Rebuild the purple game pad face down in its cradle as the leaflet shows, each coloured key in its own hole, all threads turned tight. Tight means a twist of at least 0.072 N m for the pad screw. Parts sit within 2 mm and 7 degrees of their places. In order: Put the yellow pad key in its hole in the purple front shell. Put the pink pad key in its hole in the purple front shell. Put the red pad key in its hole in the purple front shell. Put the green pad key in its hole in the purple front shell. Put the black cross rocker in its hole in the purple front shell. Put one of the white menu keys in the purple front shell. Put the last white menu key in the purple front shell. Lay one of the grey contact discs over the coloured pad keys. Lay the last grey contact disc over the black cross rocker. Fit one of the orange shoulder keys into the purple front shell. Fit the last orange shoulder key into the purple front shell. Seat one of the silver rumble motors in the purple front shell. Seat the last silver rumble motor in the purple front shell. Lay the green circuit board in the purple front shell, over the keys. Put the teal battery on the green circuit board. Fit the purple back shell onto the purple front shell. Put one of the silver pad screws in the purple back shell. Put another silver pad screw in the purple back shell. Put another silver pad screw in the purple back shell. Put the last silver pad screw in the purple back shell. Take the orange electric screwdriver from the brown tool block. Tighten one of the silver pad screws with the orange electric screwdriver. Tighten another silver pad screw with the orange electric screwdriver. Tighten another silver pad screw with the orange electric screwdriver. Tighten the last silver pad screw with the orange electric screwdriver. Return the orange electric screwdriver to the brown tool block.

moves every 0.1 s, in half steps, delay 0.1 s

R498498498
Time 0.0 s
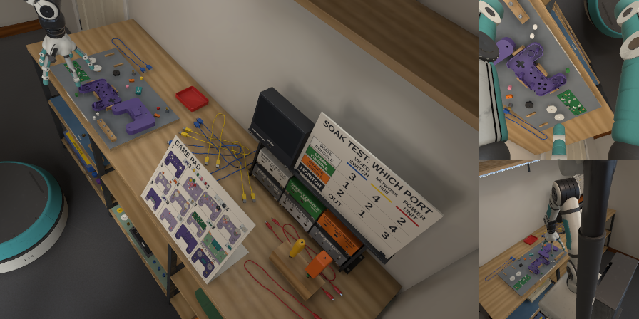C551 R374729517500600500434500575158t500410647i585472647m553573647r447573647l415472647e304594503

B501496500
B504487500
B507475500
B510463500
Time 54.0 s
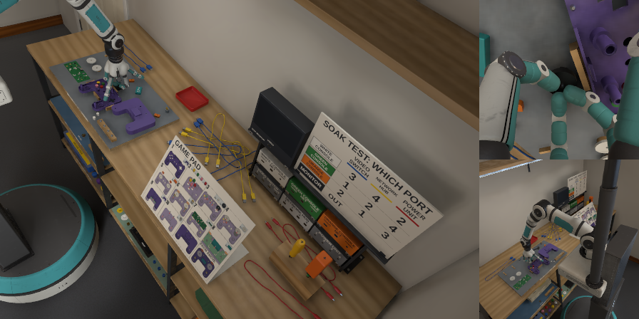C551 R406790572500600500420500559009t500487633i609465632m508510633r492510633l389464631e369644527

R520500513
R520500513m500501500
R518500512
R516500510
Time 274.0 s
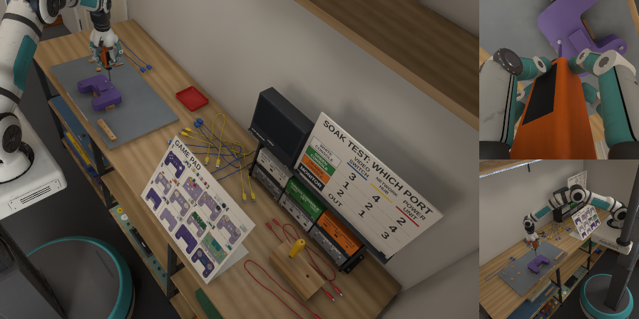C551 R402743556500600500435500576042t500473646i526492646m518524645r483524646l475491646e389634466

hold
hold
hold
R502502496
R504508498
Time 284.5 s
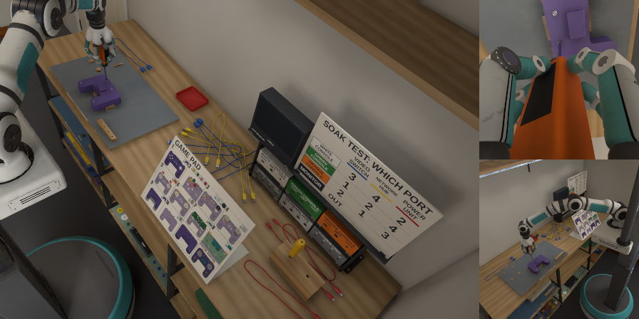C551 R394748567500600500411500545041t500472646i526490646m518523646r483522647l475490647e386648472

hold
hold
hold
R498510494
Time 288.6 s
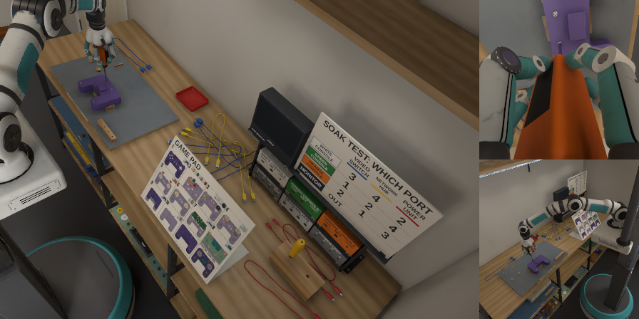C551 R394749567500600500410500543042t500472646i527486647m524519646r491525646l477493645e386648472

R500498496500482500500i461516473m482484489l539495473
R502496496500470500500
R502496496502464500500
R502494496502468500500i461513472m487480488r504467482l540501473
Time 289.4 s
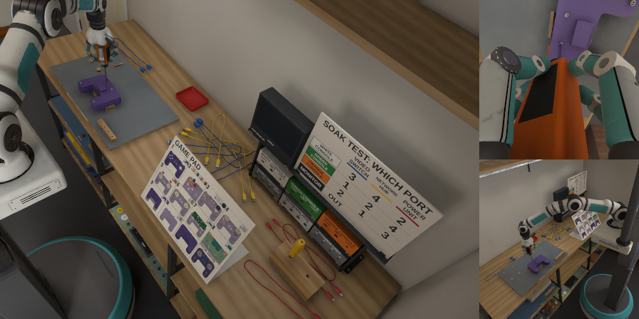C551 R394749566500600500400500507042t500471646i525493645m513525645r479520646l474486647e386647472

Rt499531481i463505474m497475489r514472482l541510471
hold
Rt499531481i462504474m498475489r514472482
hold
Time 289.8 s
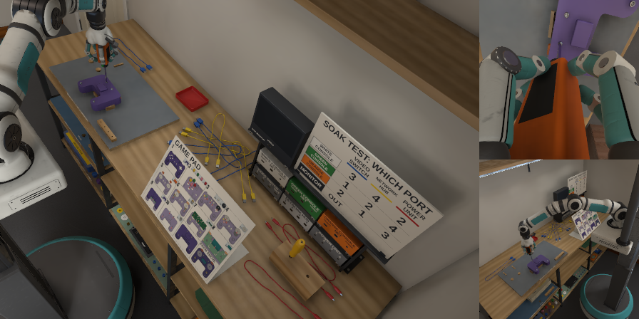C551 R394749566500600500400500507042t500471646i525493645m514525645r480520646l474487647e386647472

R500492496t499531481i462504474m498474489r514472482l540511471
R500490496
R500486496
R498484496t499531481i462503474m498474488r514472482
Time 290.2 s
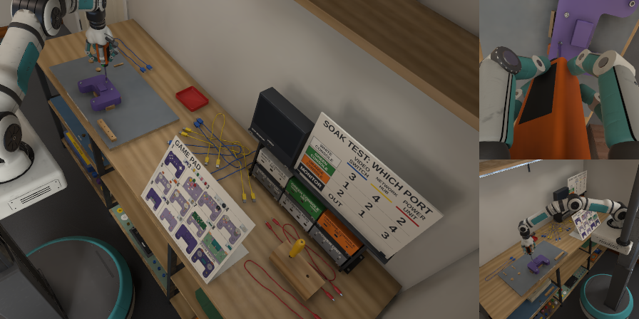C551 R394748566500600500400500507041t500471646i525492646m515524645r481521647l474488647e386646471

R498484496
R500490496
hold
hold
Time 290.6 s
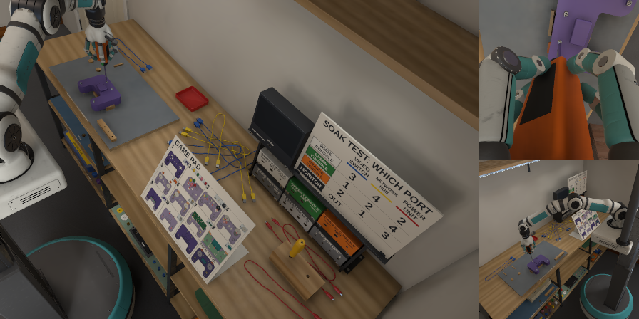C551 R394746566500600500400500507041t500471646i525490646m517523645r482522647l474489646e386646471

R498494496
R494486496t499531481m497475489l540510471
R486476494t499531481
R466474485t499531481
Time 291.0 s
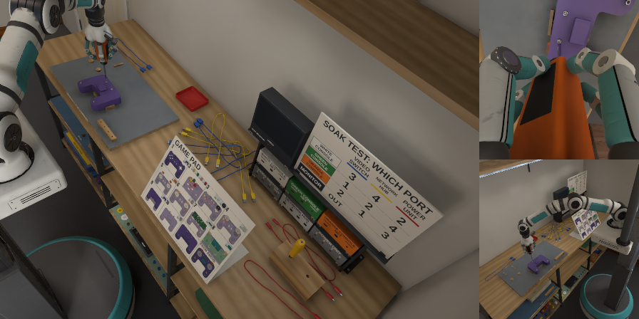C551 R393745566500600500400500507041t500471646i525490646m518523646r483522646l475489646e386645471

R444478479t499531481
R426484475500498500500t499531481
R422490475t499531481l541509471
R430494477t499531481
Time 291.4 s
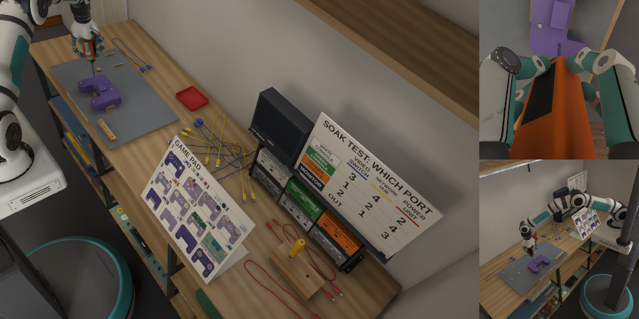C551 R380742562500600500400500506041t500471646i526490646m518523646r483522646l475490646e380638469

R444496481t499531481l540509471
R460496483t499531481r510470483l539509472
R474496488t499531481
R488500494t499531481l540509472
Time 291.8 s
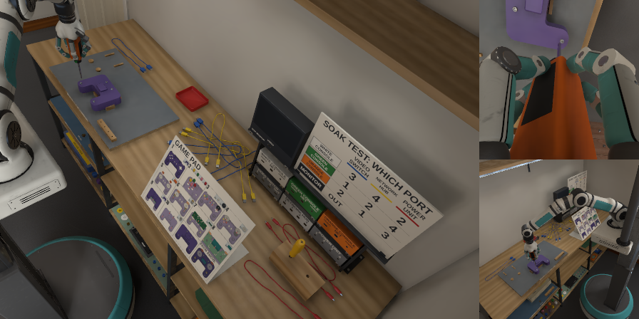C551 R369742559500600500400500506041t500471646i526490646m518523646r484522646l475490646e375634467

R496504496t499531481l540509471
R500502496t499531481m496476489
R500500496t499531481l540509472
Rt499531481
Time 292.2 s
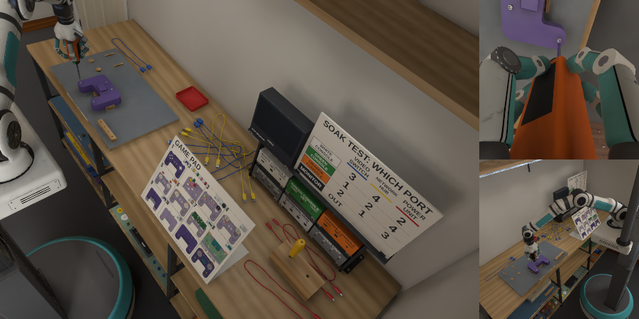C551 R368743559500600500400500506041t500471646i526490646m518523646r484522646l475490646e374635467

Rt499531481
R500494498t499531481
Rt499531481r509470483l540508472
Rt499531481
R500502496t499531481
R498510498t499531481
R498514498t499531481
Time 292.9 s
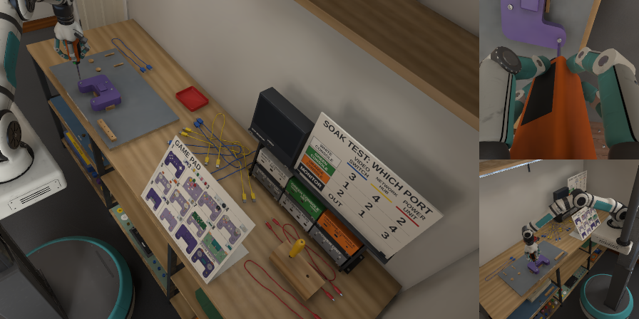C551 R368744559500600500400500506041t500471646i526490646m518523646r483522646l475490646e374635467

R500512496t499531481
R500510496t499531481
R500506496t499531481
R500502496t499531481
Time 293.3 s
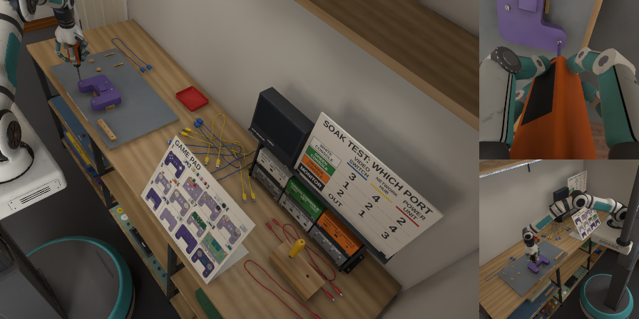C551 R368748559500600500400500506041t500471646i526490646m518523646r483522646l475490646e374637468

R500502496t499531481
R500504496t499531481i461505474
R500508496t499531481
Rt499531481m496477489r508470483
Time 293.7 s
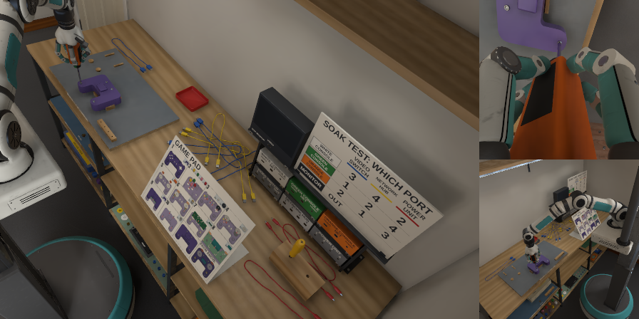C551 R368748559500600500400500506041t500471646i526490646m518523646r483522646l475490646e374638468

Rt499531481
R500508496t499531481
Rt499531481
Rt499531481
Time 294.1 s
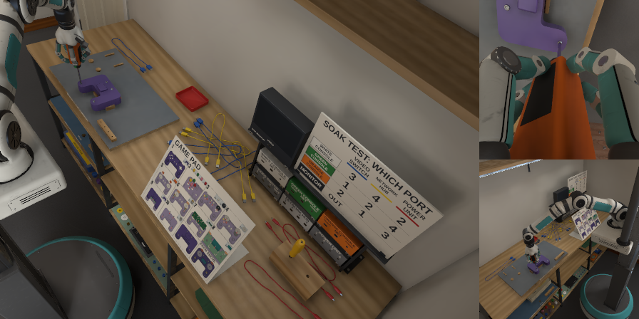C551 R368748559500600500400500506041t500471646i526490646m518523646r483522646l475490646e374638468

Rt499531481
Rt499531481
Rt499531481r508469483
R498508494t499531481
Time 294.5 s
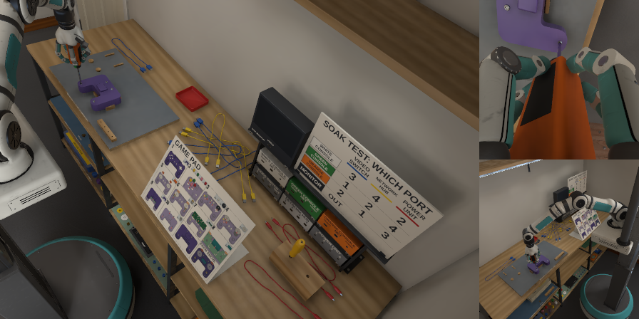C551 R368748559500600500400500506041t500471646i526490646m518523646r483522646l475490646e374638468

Rt499531481
R500510494t499531481
Rt499531481
Rt499531481
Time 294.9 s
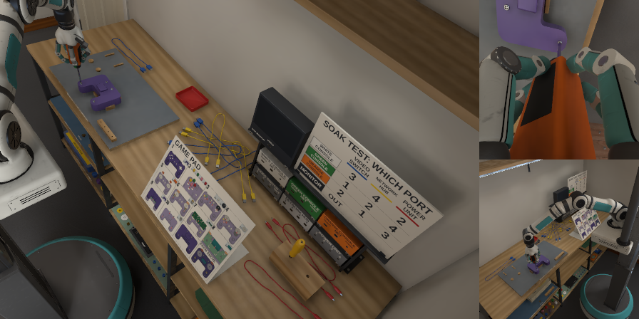C551 R368749559500600500400500506041t500471646i526490646m518523646r483522646l475490646e374638468

Rt499531481
Rt499531481l540507472
Rt499531481
Rt499531481
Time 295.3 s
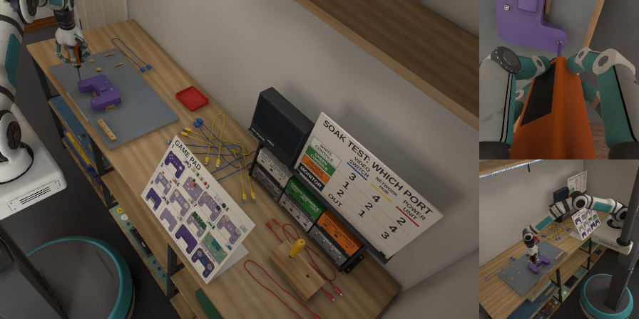C551 R368749559500600500400500506041t500471646i526490646m518523646r483522646l475490646e374638469

Rt499531481
Rt499531481
Rt499531481
Rt499531481
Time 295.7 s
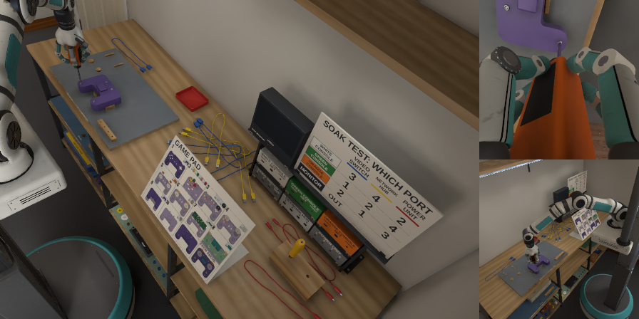C551 R368749559500600500400500506041t500471646i526490646m518523646r483522646l475490646e374638469

Rt499531481
Rt499531481
Rt499531481
Rt499531481
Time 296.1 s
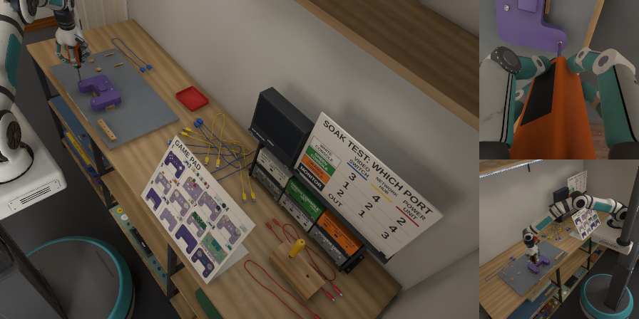C551 R368749559500600500400500506041t500471646i526490646m518523646r483522646l475490646e374638469

Rt499531481
Rt499531481
Rt499531481
Rt499531481
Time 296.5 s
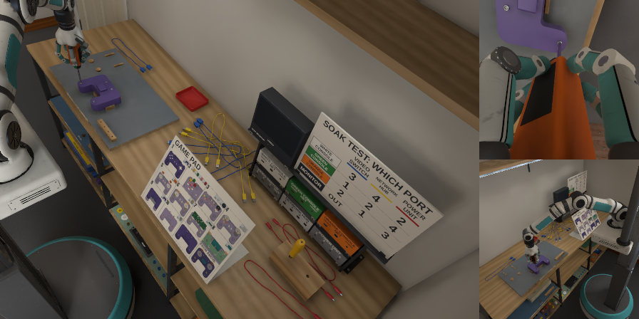C551 R368749559500600500400500506041t500471646i526490646m518523646r483522646l475490646e374638469

Rt499531481r508470483
Rt499531481
Rt499531481
Rt499531481
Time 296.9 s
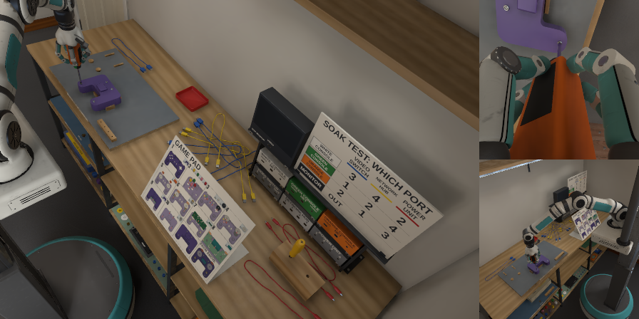C551 R368749559500600500400500506041t500471646i526490646m518523646r483522646l475490646e374638469

Rt499531481
Rt499531481
Rt499531481
Rt499531480
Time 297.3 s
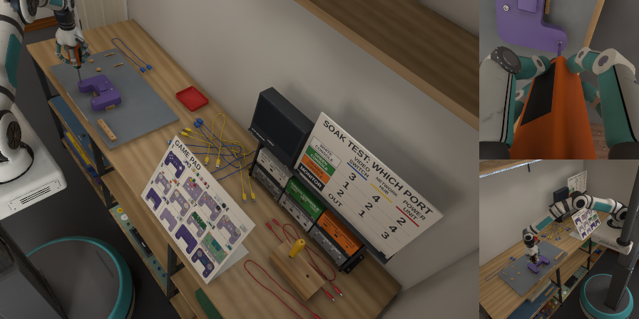C551 R368749559500600500400500506041t500471646i526489646m519522646r484522646l475490646e374638469

Rt499531481
Rt499532480i461507474m494479490r505469483l540505472
Rt499532481i461509474m492481490l540503472
Rt499532481i461511474m489483491r501467484l539501473
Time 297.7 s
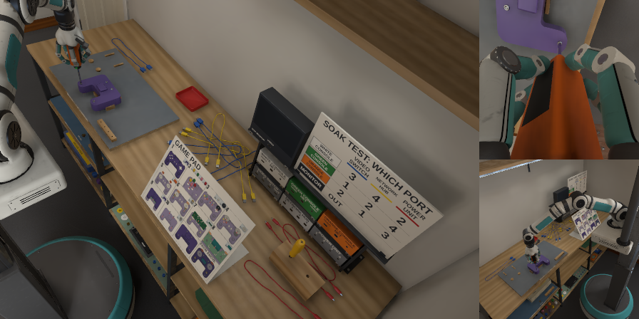C551 R368749559500600500400500505042t500471646i527486646m524519645r490524645l477493645e374638469

R500504496500504500500t499532481i461513474m487484491r499466484l539499474
Rt499532481m485485491r498465484l538497474
Rt499532480i461514473m484485490l538496473
R500502496500496502500
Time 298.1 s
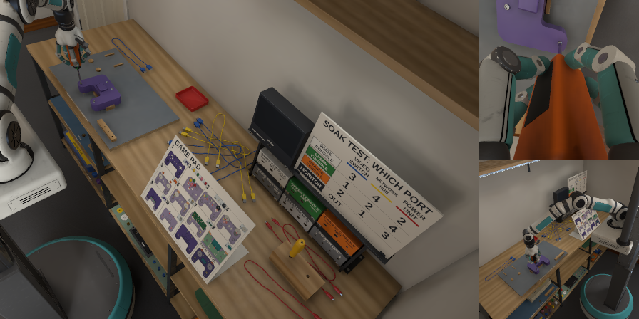C551 R368749559500600500400500504042t500471646i527485646m524519646r491525645l477493645e373638469

R500496496500480500500
R500494496500470500500i461514473m484484489r499465483l538496474
R500494498500466502500
R502494498502466500500m488481489r504468483l539501474
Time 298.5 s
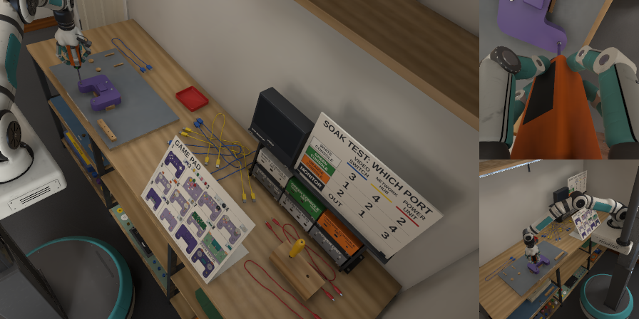C551 R368749559500600500401500485041t500471646i527489646m519523646r485522646l476489646e373638468

R500494496502472500500t499532481i462509474m491479489r507469483l540504473
R500494496500482500500t499532481i462507475m494478490r510471483l540506473
Rt499532481i463505475m496477490r512472483l540508472
hold
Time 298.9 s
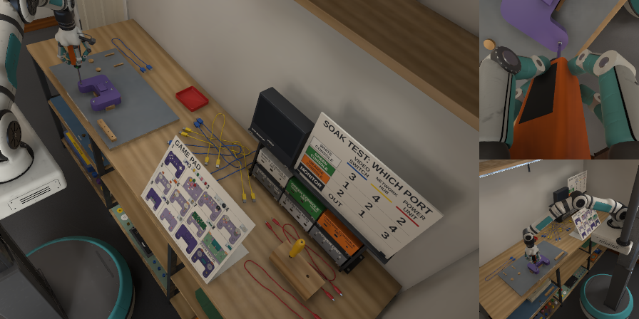C551 R368749559500600500406500467041t500471646i525492645m514524645r480520647l474487647e374638468

hold
Rt499532480i462504474m497476489l540509472
R500494496
R500492496
R500488496t499532481i462504475m498476490r513472483l540509472
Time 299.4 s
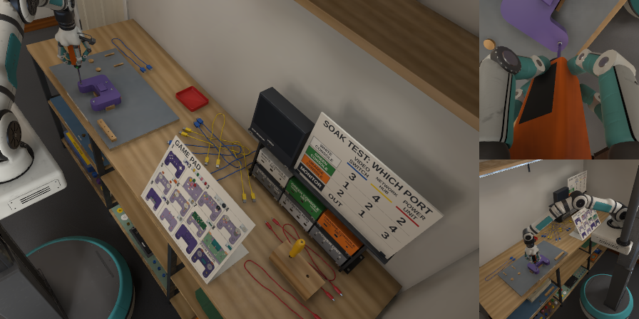C551 R368749559500600500406500467041t500471646i525492645m515524645r481521647l474488647e374637468

R500484496t499532481
R498482498t499532481i462503475l540510472
Rt499532480m497476489
R500494496t499532480m497476489
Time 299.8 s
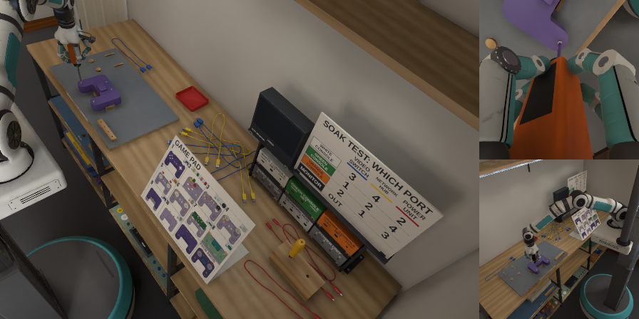C551 R368747559500600500406500467041t500471646i525491646m516524645r482521647l475488647e374636468

Rt499532480
Rt499532480m497476489
R500492496t499532480
R504484490t499532480
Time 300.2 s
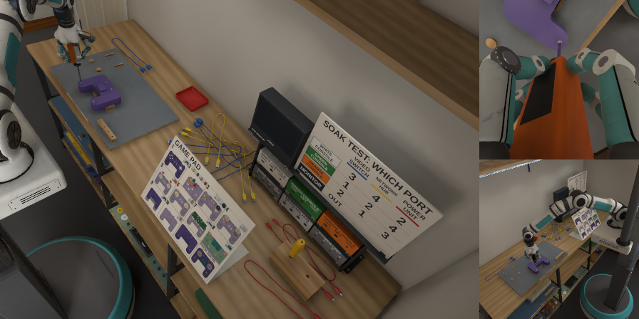C551 R368746559500600500406500467041t500471646i525490646m517523645r482522647l474489647e374636468

R510476480t499532480m497476489l540510471
R527474460t499532480m498476489
R543478443t499532480
R553486427t499532480
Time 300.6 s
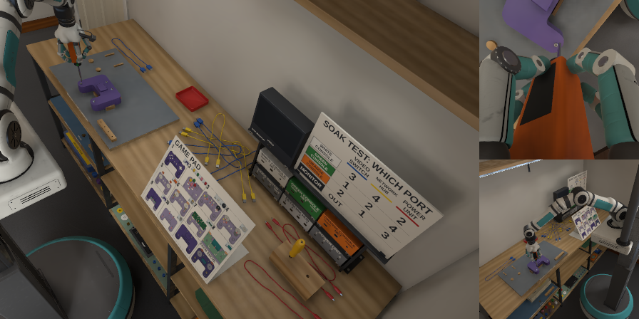C551 R372742553500600500406500467041t500471646i526490646m517523645r483522647l475489646e376627463

R557492421t499532480
R551494429t499532480
R541496443t498532480
R529496459t498532480
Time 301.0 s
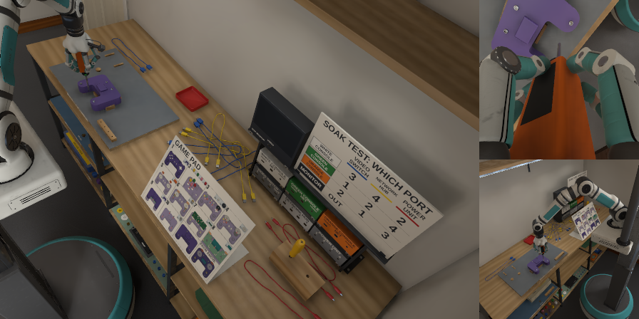C551 R383741539500600500406500467041t500471646i526490646m518523646r483522647l475489646e381618456

R519496472t498532480l540509471
R508500484t498532480
R502504494t498532480
R500502498t498532480
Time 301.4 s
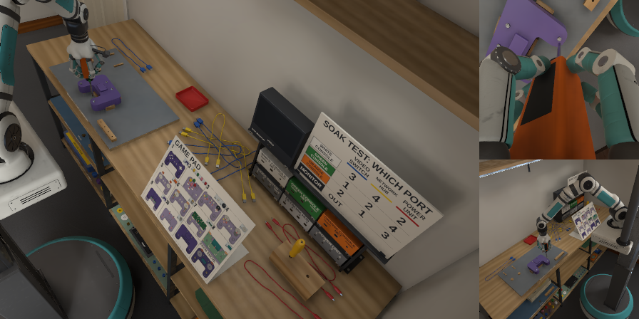C551 R387742533500600500406500467041t500471646i526490646m518523646r483522647l475489646e383615453

R500500498t498532480
Rt498532480
Rt498532480r510470482
Rt498532480
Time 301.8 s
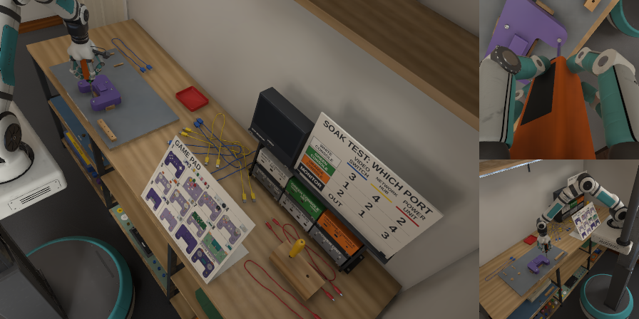C551 R388743533500600500406500467041t500471646i526490646m518523646r483522647l475489646e383615454

Rt498532480
R500498496t498532481m498476490
R498502496t498532481r509470483
R498508496t498532480
R498514498t498532480
R500514498t498532480
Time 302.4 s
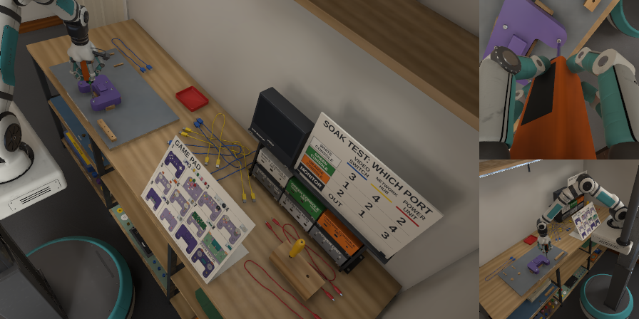C551 R387745533500600500406500467041t500471646i526490646m518523646r483522647l475489646e383616454

R500510498t498532480
R500504496t498532480
R500502496t498532480
R500504496t498532480
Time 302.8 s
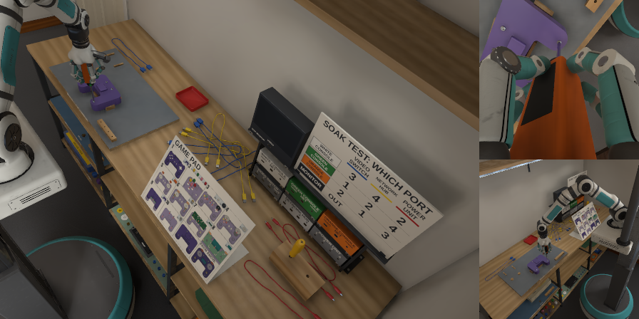C551 R387748533500600500406500467041t500471646i526490646m518523646r483522647l475489646e383618456

R500504496t498532480l540509472
R500508496t498532480
Rt498532480
Rt498532480
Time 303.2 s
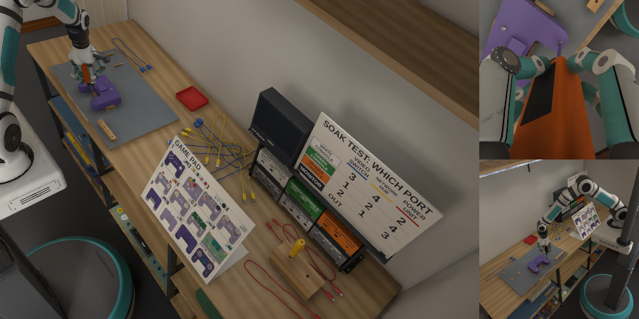C551 R387748533500600500406500467041t500471646i526490646m518523646r483522647l475489646e383618456

R500510496t498532480
Rt498532480
Rt498532481
Rt498532481
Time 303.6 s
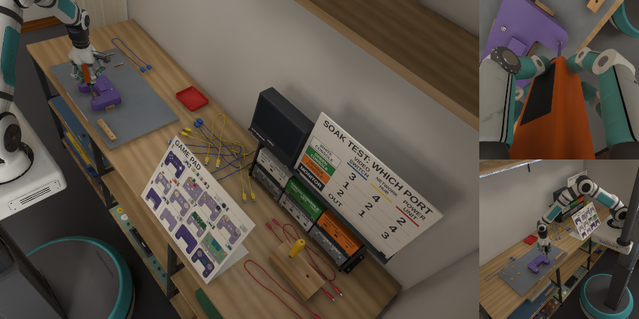C551 R387748533500600500406500467041t500471646i526490646m518523646r483522647l475489646e383618456

Rt498532481
R500510494t498532481
Rt498532481
Rt498532481
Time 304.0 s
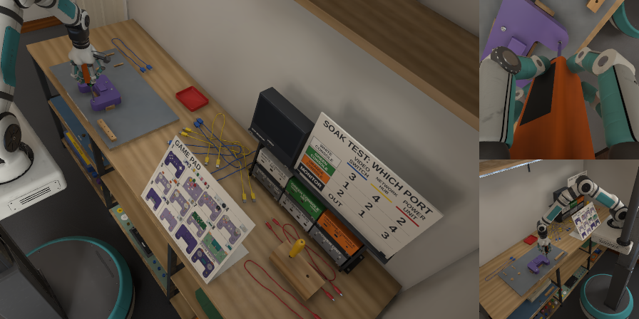C551 R387748533500600500406500467041t500471646i526490646m518523646r483522647l475489646e383618456

Rt498532481
R500510494t498532481
Rt498532481
Rt498532481r508470483
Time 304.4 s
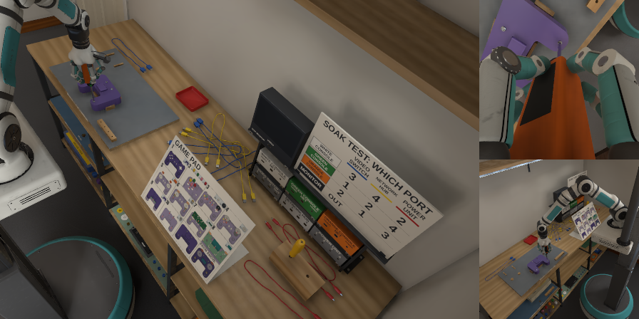C551 R387749533500600500406500467041t500471646i526490646m518523646r483522647l475489646e383618456

Rt498532481
Rt498532481
Rt498532481
Rt498532481
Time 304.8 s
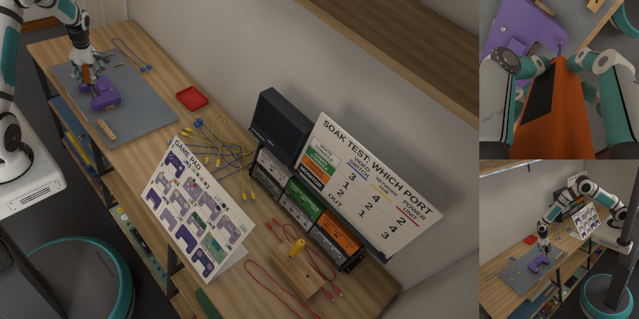C551 R387749533500600500406500467041t500471646i526490646m518523646r483522646l475489646e383618456

Rt498532481
Rt498532481
Rt498532481
Rt498532480
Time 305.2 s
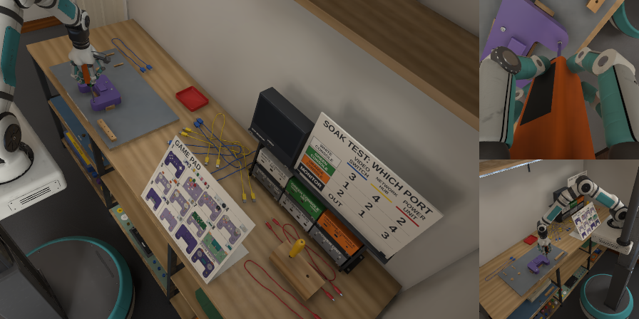C551 R387749533500600500406500467041t500471646i526490646m518523646r483522646l475489646e383619456

Rt498532481
Rt498532481
Rt498532481
Rt498532480
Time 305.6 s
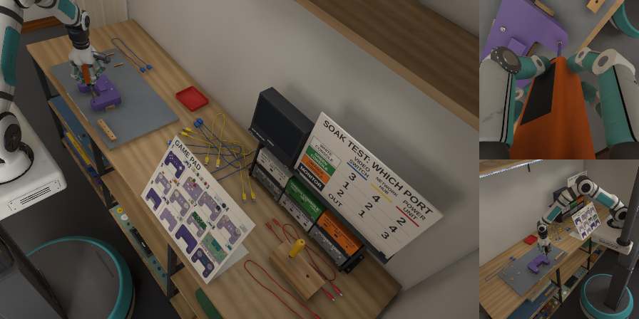C551 R387749533500600500406500467041t500471646i526490646m518523646r483522646l475489646e383619457

Rt498532480
Rt498532481i462505475l539508473
Rt498532480l540508472
Rt498532481m497477490
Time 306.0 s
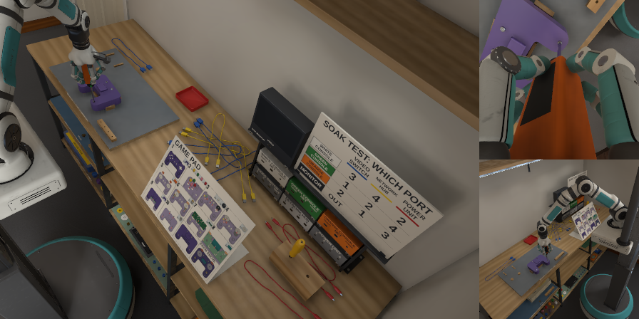C551 R387749533500600500406500467041t500471646i526489646m519522646r484522646l475490646e383619457

Rt498532480
Rt498532480
Rt498532480m495479490l540506472
Rt498532480i461509474r504468483l540504472
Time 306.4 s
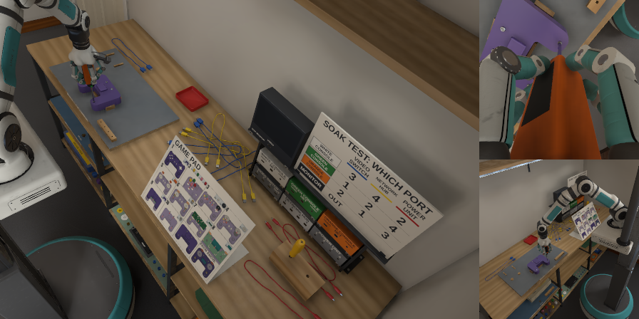C551 R387749533500600500406500466041t500471646i527486646m523520646r488524646l476492646e383619457

Rt498532480m491482490r501467483l539502472
R498506496500502500500t499532480i461512474m488483490l538499473
Rt499532480i461514474m486485490r498465483l538497474
R500504496t499532481m485485491l538496475
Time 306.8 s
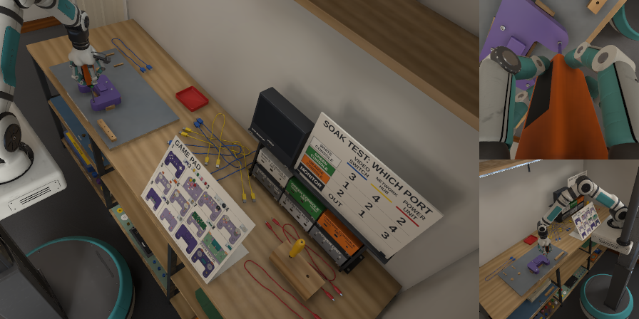C551 R387749533501600500406501465042t500472646i528485646m525519645r491525645l477494645e383619457

Rt499532481i461515474m484485491l538495475
hold
Rt499532480i461515473m483485489r497464483l538494474
hold
Ri461516474m482485490l538494475
hold
R498502496500496502500i461517473m481485489
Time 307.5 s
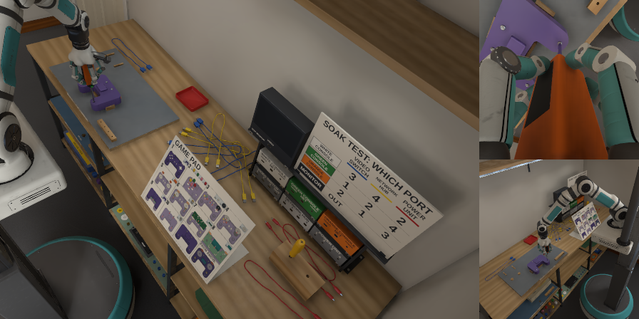C551 R387749533501600500407501464041t500472646i528486646m524520645r491525645l477493645e383619457

R498496496500482502500
R498494496500472500500
R498494498502466500500
R498494498502466500500m486481488r504466482l539499474
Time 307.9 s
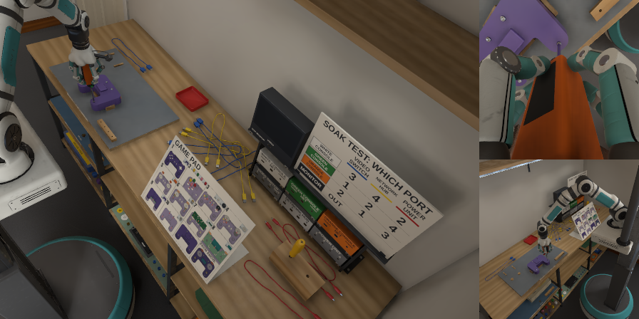C551 R387749533500600500417500444041t500471646i526491646m516523646r483522646l476488646e383618456

R500494498500472500500i462511473m490479488l540502473
R500496498500482500500t499532480i463508474m494478489r511469482l540505473
Rt499532480m497476489r513471481l540508472
Rt499532480i464505475r514472481
